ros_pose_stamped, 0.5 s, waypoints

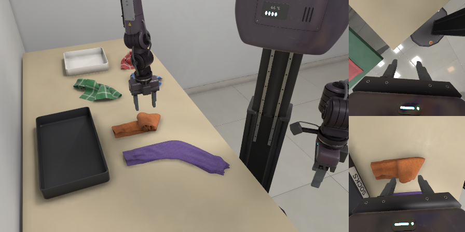R 57 -473 107, 0 0 -100, -68 73 0, 60. L 269 168 182, 0 1 -100, -100 0 0, 52. Base. Camera 942 28 803, -74 -31 -60, -39 92 0
right_pose: {position: {x: 0.0568, y: -0.4733, z: 0.1067}, orientation: {x: -0.366, y: 0.931, z: 0.000, w: 0.000}}
right_gripper: {position: 0.0602}
left_pose: {position: {x: 0.2694, y: 0.1681, z: 0.1819}, orientation: {x: -0.706, y: 0.708, z: 0.003, w: 0.001}}
left_gripper: {position: 0.0525}
base: {forward: 0.0000, left: 0.0000, turn_left: 0.000}

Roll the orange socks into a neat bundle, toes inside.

right_pose: {position: {x: 0.0482, y: -0.4616, z: 0.0863}, orientation: {x: -0.358, y: 0.931, z: -0.067, w: 0.026}}
right_gripper: {position: 0.0732}
left_pose: {position: {x: 0.2693, y: 0.1688, z: 0.1817}, orientation: {x: -0.706, y: 0.708, z: 0.002, w: 0.001}}
base: {forward: 0.0001, left: 0.0001, turn_left: 0.000}
